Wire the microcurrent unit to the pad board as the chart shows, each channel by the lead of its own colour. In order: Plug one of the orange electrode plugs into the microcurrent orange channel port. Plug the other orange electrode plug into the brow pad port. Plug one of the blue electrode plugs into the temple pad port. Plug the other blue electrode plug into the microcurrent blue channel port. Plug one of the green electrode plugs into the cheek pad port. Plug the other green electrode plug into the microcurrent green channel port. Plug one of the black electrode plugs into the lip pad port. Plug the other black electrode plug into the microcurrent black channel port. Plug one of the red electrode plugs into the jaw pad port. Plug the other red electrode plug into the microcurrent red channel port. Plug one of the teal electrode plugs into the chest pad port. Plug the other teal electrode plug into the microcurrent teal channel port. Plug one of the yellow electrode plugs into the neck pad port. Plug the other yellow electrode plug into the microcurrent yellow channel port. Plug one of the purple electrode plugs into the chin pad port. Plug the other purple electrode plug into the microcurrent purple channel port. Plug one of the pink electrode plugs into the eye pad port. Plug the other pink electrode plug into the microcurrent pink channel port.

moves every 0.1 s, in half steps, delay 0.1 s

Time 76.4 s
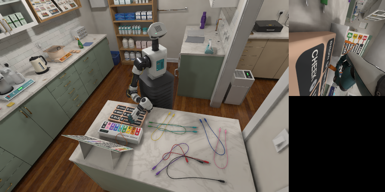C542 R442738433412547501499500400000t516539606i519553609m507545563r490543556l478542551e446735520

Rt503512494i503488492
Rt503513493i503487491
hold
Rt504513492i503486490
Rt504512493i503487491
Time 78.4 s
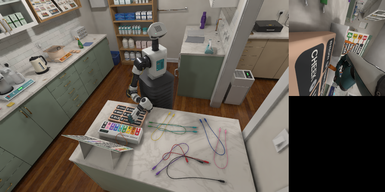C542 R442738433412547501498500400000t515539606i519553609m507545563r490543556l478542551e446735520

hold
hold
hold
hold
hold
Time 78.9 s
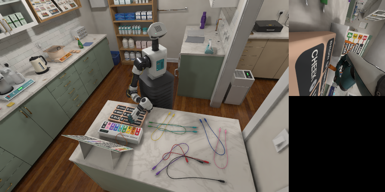C542 R442738433412547501498500400000t515539607i519553609m507545563r490543556l478542551e446735520

R505500502
hold
R511498503
R517492502
R524490503
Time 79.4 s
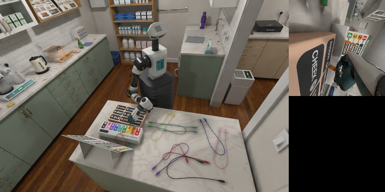C542 R443737433412547501498500400000t514539606i519553609m507545563r490543556l478542551e448736520

R530492504
R532498505
R533502507
R528502505
R520502503
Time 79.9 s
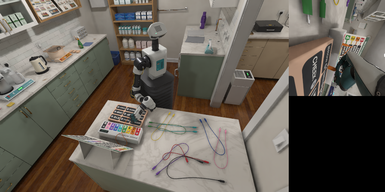C542 R449736434411546501498500400000t515539607i519554610m507545563r490543556l478542551e457739521

R512498500
hold
hold
Rt504516490i504483487
R503506501t504517489i504481486
R503510501t504518488
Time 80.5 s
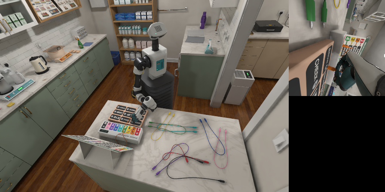C542 R450736434411546501499500400000t515539607i518554610m507545563r490543556l478542551e458740521

R504514503
R504516503
R503516501
hold
hold
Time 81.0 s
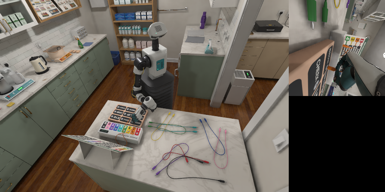C542 R450737434411546501499499400000t515539607i518554610m507545563r490543556l478542551e458739522

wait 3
R505514502
hold
R504514500
R502514499
R500514500
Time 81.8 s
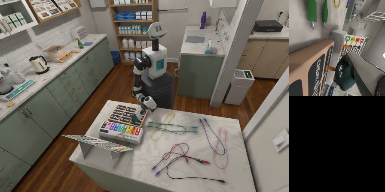C542 R450737434411546501499499400000t515539607i518554610m507545563r490543556l478542551e458739522

R499514503
R502514504
R505510504
R506510503
R505512502
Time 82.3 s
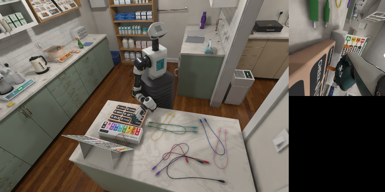C542 R450738434411546501499499400000t515539607i518554610m507545563r490543556l478542551e458740522

hold
hold
R504500500502500499500t505517489
R504502500t504511492i503488490m500500502r500498502l500499501
Rt503501497i501499495m500499507r500499505l501498505
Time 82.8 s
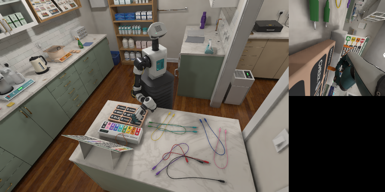C542 R450738434412547501499499400000t515539607i519554610m507545563r490543556l478542551e458740522

R505500502t502494500i499507498m500500507r500498509l501497506
R505498502t502493501i499508499m500500504l501499507
R505494502i499508500m499500502l500500504
Ri499503500m499500502r500500502l500500502
Rl500500501
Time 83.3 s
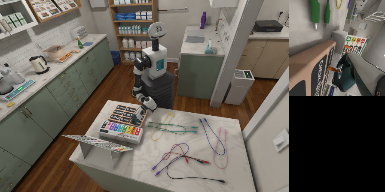C542 R451738434412547501499500400006t518532607i518563607m506544570r490541565l479539559e459740522

Rt500500499i500499500m500500502
Rm500500502
Rr500499500
Ri500499500m500500502
R504494500
R516482500
R531466499
R550446495503498501500
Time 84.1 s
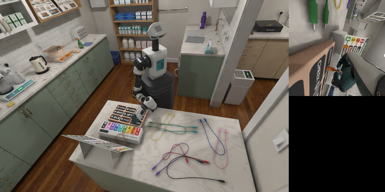C542 R453735434412547501499499400006t518532606i518562608m506544574r490540566l479539560e462740521

R563434486503496501500
R566436462508488498500
R561450437511480496500
R561474425518474492500
R569492426520472487500
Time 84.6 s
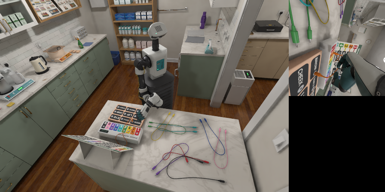C542 R467723424413549495510507401006t518532606i518562608m506544574r490540566l479539560e481739509

R581504435520472482500
R585510444516474480500
R591514454515474478500
R592516460517472477500
R596518467517472477500
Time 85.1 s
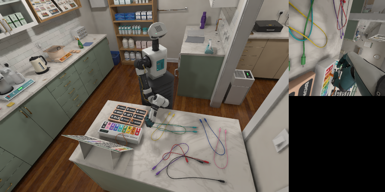C542 R486727411422561487530518406006t518532606i518562608m506544574r490540566l479539560e495733499

R596516472515474478500
R579512482511480483500
R556506490507486487500
R529502498502492492500
hold
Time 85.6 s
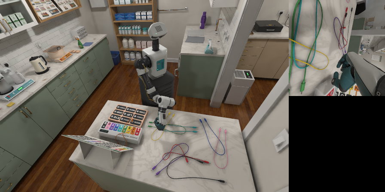C542 R505731405434573481549522415006t518532606i518562608m506544574r490540566l479539560e503729496

hold
R499496503500500500500
hold
B500500505
B500500518
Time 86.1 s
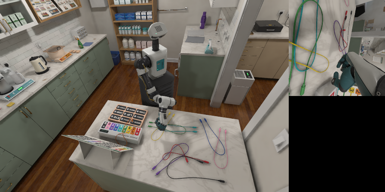C542 R506731405436574481550522416006t518532606i518562608m506544574r490540566l479539560e503729496

B501501536
B501501552
B501502562
B501502563
B501501557
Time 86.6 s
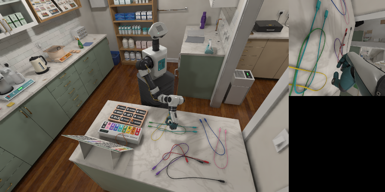C542 R534731406440574469564522426006t518532606i518562608m506544574r490540566l479539560e516729495

B500500543
B500500524
hold
hold
hold
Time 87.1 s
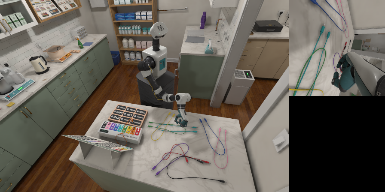C542 R546731408443574465570522432006t518532606i518562608m506544574r490540566l479539560e520730495

hold
R521496500504496495500
R543496499509490491500
R571494497514482483500
R590496498518476479500
R599494502521472477500
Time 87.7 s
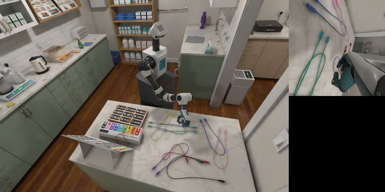C542 R556731407451580466576521439006t518532606i518562608m506544574r490540566l479539560e525726492

R600496507522472478500
R595496511522470481500
R593498515522470481500
R586500519522468481500
R579504523523468483500
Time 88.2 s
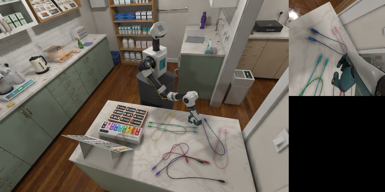C542 R580731409472592472591517462006t518532606i518562608m506544574r490540566l479539560e533718486

R571508525522466486500
R566512528522466486500
R558518530522466486500
R551522531522468486500
R542530531522468486500
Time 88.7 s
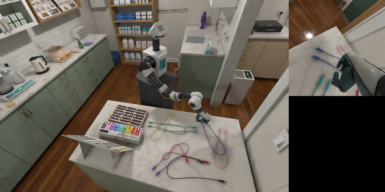C542 R596735416488598485599510492006t518532606i518562608m506544574r490540566l479539560e535712482

R534532532522468486500
R523532529518474488500
R515526524514480492500
R509518516509488495500
R503508510505492497500
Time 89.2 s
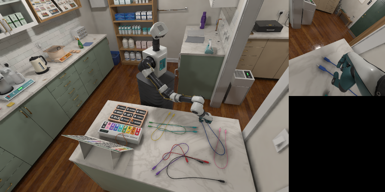C542 R604744422499600499599501515006t518532606i518562608m506544574r490540566l479539560e534710478

hold
hold
hold
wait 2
R498496505
hold
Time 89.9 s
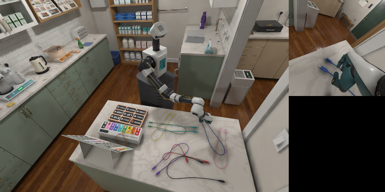C542 R604744423500600500599500516006t518532606i518562608m506544574r490540566l479539560e534711478

hold
hold
R493512520499504498500
R488528532499508498500
R487540530
R494534515500504500500
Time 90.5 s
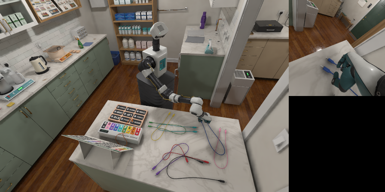C542 R602749427500600500599500513006t518532606i518562608m506544574r490540566l479539560e532716483

R500522504
R501510502
hold
R499496503
hold
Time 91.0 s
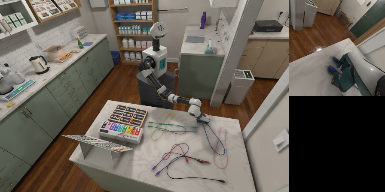C542 R602752427500600500599500512006t518532606i518562608m506544574r490540566l479539560e531717483

R499498503
R499504503
R499508503
R499510503
R499510503
R500510504
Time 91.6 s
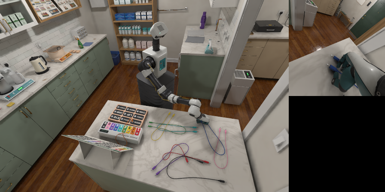C542 R601754427500600500599500512006t518532606i518562608m506544574r490540566l479539560e531717484

R500510504
R499496503
Rt500500501i500500501
hold
hold
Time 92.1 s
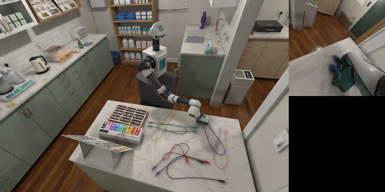C542 R601755427500600500599500512006t518532606i518562608m506544574r490540566l479539560e531717483

R500496504
hold
Rt500505500i500495500
R500498504
Ri501495500
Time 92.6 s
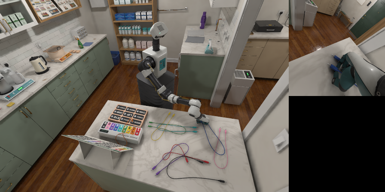C542 R602754427500600500599500512001t518535607i518559608m506544574r490540566l479539560e531718484

R499500503t500498499i500499499
Rt501503497i501495497m500500498r500501499l500500499
Rt501508495i501491495m500500497r500500497l501500497
Rt501511494i502490495m500500497
Rm500500497r500500497l501501497
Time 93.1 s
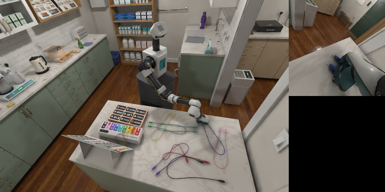C542 R601755427500600500599500512000t518538604i519554606m506544571r490540563l479539557e531718484

Rt501509496i502491496m500500497r500500497l501500497
Rm500500497r500500497l500500498
Rt501505498i500494498m500500497r500500497l500500498
Rt501505498i497496498m500500497r500500497l500500498
Ri497495498m500500497l500501498
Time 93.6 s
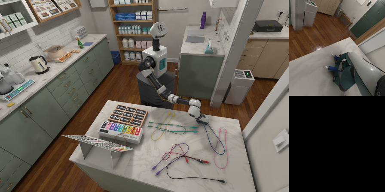C542 R601755427500600500599500512000t517538605i521554607m506544566r491540559l479539553e531718484

Rm500500497r499501498
Rt501506497i501494497m500501498l500501499
R501494502t502508496i502492496l500501499
R501478502t502510495i502491495m500501499r500501499
R501454502t502509496l500501499
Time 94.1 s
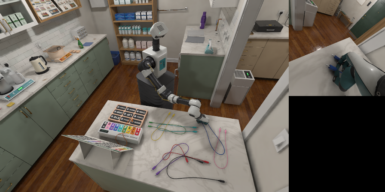C542 R601754427500600500599500512000t517538605i522554607m506545563r490541557l478541552e531717484

R505422493496496493500t501505498i498495497r500501499
R510400481491490484500i497496498r500502499
R514388467485486476500
R515388462481484474500t501505498
R518388463480482472500
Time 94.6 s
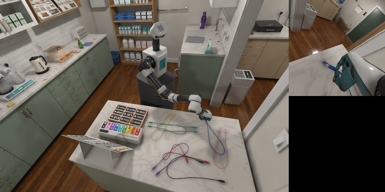C542 R604732422513599492597488520000t517538606i519554608m506545563r490543556l478542551e531713478

R518388463480482472500
R518388467478484473500t501507497i501494497
R515384469476484472500t501508496i501492496
R515384473477486474500i501493496
R512384475477486474500t501504498i501496498
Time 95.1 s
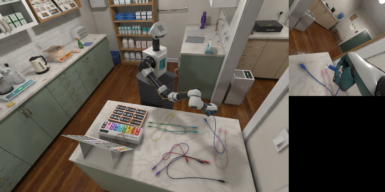C542 R610703412539589477588472538000t517538606i519554608m506545563r490543556l478542551e531704469

R512384480476488477500m500500502r500499502l501499501
R511384483476488477500m500499503l501499502
R509382484474490478500r500499503
R508382486474490478500m500500502l500500502
R507382487475492480500
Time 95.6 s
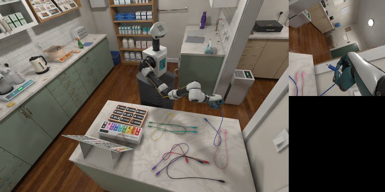C542 R613678407555576466579466551000t517538606i519554608m506544566r490542559l479541553e532693462

R506382490475492480500m500500501
R504382491473494481500m500500501r500500501
R504382495473494481500
R504380498473496481500
R504380498474496482500
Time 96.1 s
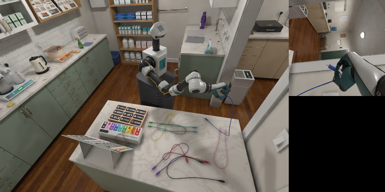C542 R614650404568558455570466563000t517538606i519554608m506544567r490542560l478541554e534680458

R502380499474498482500
R499380503475500484500
R498380505475502484500
R498380508475502484500
R497380511473502485500
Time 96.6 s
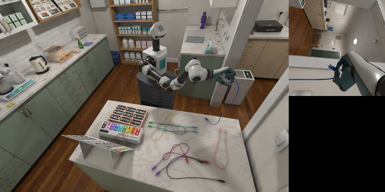C542 R615621403575538446565470569000t517538606i519554608m506544567r490542560l478541554e537666457

R496380514473502485500
R495382516474504487500
R494382517475506488500m500500501l500499501
R493380520475506488500t501505498i501495497
R493384524475506488500m500500499r500500499l501500500
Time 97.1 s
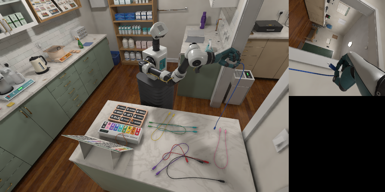C542 R614593405576518438565478573000t517538606i519554608m506544568r490542560l478540555e539649459

R494406522479506491500t501506497i501494496l501501499
R495432519485506494500t501507497i501493496m500500498r500500498l500501498
R497464511
R499482507496500497500t501508496i501492495m500500498r499501498
hold
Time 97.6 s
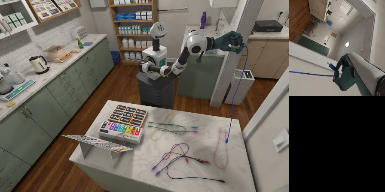C542 R612578408575507434566482573000t517538606i519554608m506544565r490542558l478541553e539640461

Rt501509495i502491495l500501499
hold
Rm500501499r500501499l500500499
R499496507
hold
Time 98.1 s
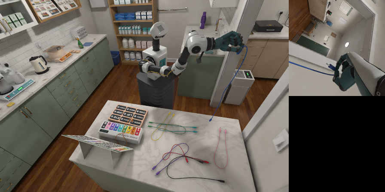C542 R612578408575507434566482573000t517539606i520553608m506545563r490543556l478542551e539640461

R499498507
hold
hold
hold
hold
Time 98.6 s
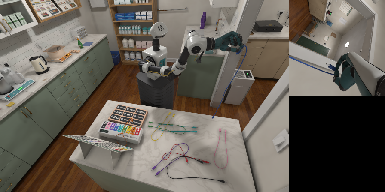C542 R612579408575507434566482573000t517539606i520553608m506545563r490543556l478541551e539641461

hold
hold
B498498493
B493495478
B487491460
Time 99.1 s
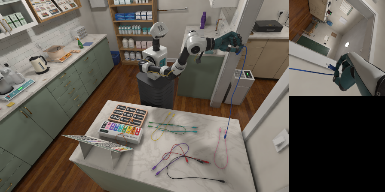C542 R609579406573507432568483571000t517539606i520553608m506545563r490543556l478541551e535641461

B482487445
B479485438
B479485438
B481487446
B487491460
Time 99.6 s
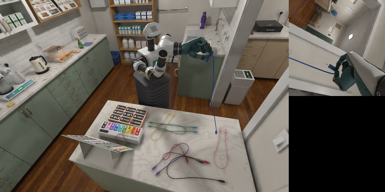C542 R558578393557507418581482555000t517539606i520553608m506545563r490543556l478541551e504641461

R518500504 B493495478
B497497486
B495493478
B490487460
B486482445
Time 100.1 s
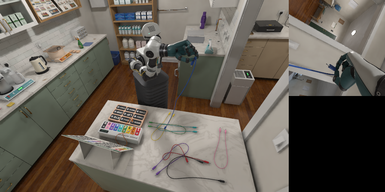C542 R545579389550508414586483548000t517539606i520553608m506545563r490543556l478541551e489641463

Rt501506497i500494496m500500499r500500499 B483480437
B484481439
B486484447
B490489462
B495494481
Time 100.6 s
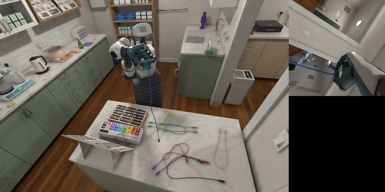C542 R495578388533507406593482531000t517538606i520553608m506545562r490543556l478541551e460641470

hold
hold
hold
hold
hold
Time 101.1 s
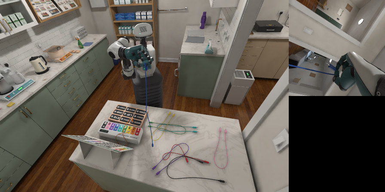C542 R495579387532507405594482530000t517538606i520553608m506545562r490543556l478541551e458641470

hold
hold
hold
hold
hold
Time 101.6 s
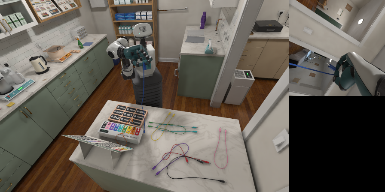C542 R495579387532507405594482530000t517538606i520553608m506545562r490543556l478541551e458641470

hold
hold
R523508504496496505500
R545522503492492511500
R575542500487486518500
